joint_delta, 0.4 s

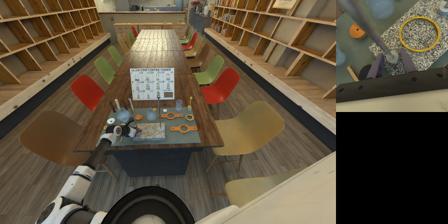R joints -66 61 97 96 101 46 28, 815 -14 776, 43 -54 -72, -79 -62 -1, 39. Torso joints 671. Base. Head -22 44. Camera 246 -30 1466, 66 -26 -70, -37 -93 0

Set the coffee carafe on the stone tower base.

R463520492544485524493500
